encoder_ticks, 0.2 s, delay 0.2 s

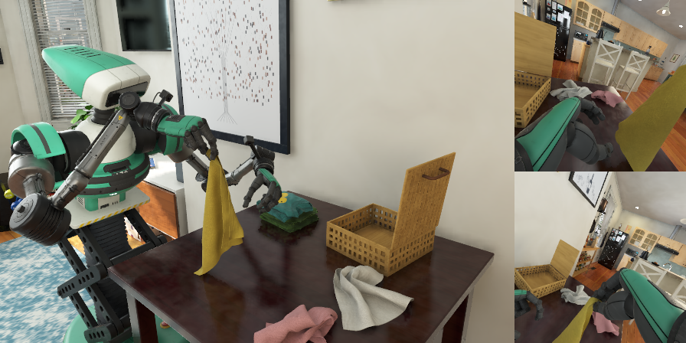R joints 87 23 -43 118 37 -88 59, 549 28 1085, 37 37 -85, 88 16 45, 0, tips 13 40 125, 25 50 125, 7 50 127, -10 43 56, -22 42 51. L joints 25 35 6 116 74 -66 34, 549 177 896, 4 -83 -56, -100 0 -8, 42, tips 15 -18 125, 24 -75 125, 6 -75 125, -10 -40 66, -22 -39 60. Torso joints 140. Camera 1264 -603 1352, -63 71 -32, 75 66 -3
3032,2310,1556,3395,2474,1042,2714,0,13,40,125,25,50,125,7,50,127,-10,43,56,-22,42,51,2337,2441,2112,3372,2895,1295,2437,42,15,-18,125,24,-75,125,6,-75,125,-10,-40,66,-22,-39,60,140

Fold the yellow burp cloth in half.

3033,2310,1556,3395,2474,1043,2714,0,16,62,117,22,41,122,5,39,120,-10,42,56,-22,42,51,2337,2441,2112,3372,2896,1295,2437,42,15,-18,125,24,-75,126,6,-75,125,-10,-40,66,-21,-39,59,140
